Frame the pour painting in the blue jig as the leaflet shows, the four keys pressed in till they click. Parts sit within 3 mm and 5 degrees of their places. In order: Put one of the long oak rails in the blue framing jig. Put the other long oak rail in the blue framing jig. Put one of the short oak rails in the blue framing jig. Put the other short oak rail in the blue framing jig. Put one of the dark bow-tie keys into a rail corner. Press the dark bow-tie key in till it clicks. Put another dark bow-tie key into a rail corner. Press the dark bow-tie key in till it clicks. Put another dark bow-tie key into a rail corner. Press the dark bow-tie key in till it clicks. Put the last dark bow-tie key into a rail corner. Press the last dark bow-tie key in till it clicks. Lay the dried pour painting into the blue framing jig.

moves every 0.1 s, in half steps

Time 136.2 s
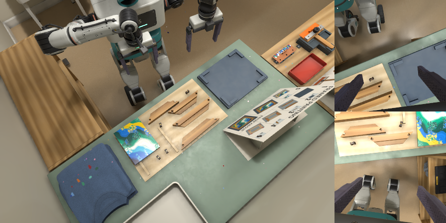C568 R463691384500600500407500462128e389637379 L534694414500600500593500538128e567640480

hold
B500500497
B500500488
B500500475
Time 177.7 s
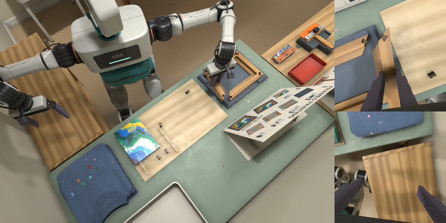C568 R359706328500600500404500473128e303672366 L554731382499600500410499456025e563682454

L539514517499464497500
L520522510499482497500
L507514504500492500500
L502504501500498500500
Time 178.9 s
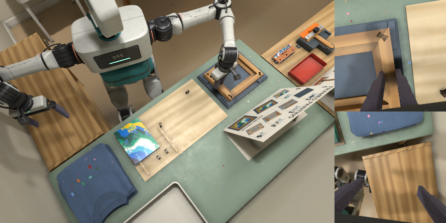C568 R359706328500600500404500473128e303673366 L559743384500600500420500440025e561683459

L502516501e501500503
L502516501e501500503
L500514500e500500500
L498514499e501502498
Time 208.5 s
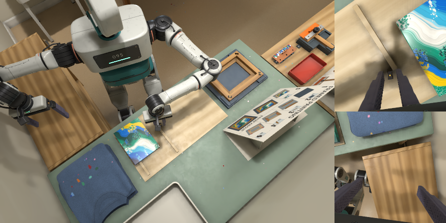C568 R359706328500600500404500473128e303672366 L478749333500600500403500477029e540690376

hold
L500500500500500500471
hold
hold
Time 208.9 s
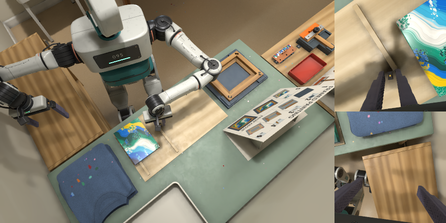C568 R359706328500600500404500473128e303672366 L479750333500600500403500477014e540690376

hold
hold
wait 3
L500474500
L503446502
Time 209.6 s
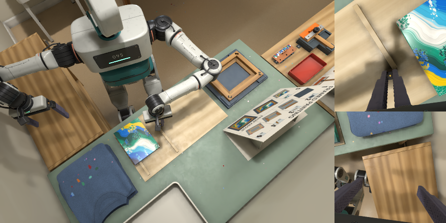C568 R359706328500600500404500473128e303672366 L479748333500600500403500477012e540689375

L514422516500502500500
Re500502500 L529416532502504501500e527446524
L554444557503508499500e550452552
L574480577503512499500e566482579
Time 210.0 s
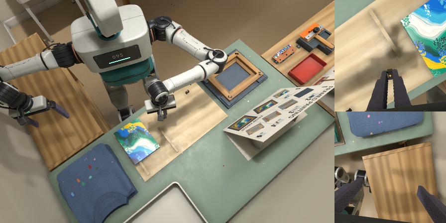C568 R359706328500600500404500473128e303672366 L485732340500600499402500481012e547679382

L584498588502514501500e573500602
L586502589503514499500
L585500586503514499500
L589500584503514499500
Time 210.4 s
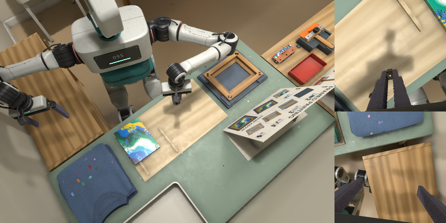C568 R359706328500600500404500473128e304673366 L503732359499600499400499491012e561680406

L593502582501512498500
L595502578501512498500
L596500577503514499500
L595500578503514499500
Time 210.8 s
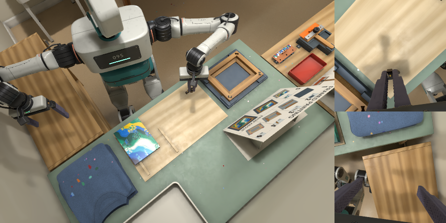C568 R359706328500600500404500473128e303673366 L524732376499600499400499501012e566682437

L590500582501512498500
L581500589501512498500
L568500592501512498500
L554500588501512498500
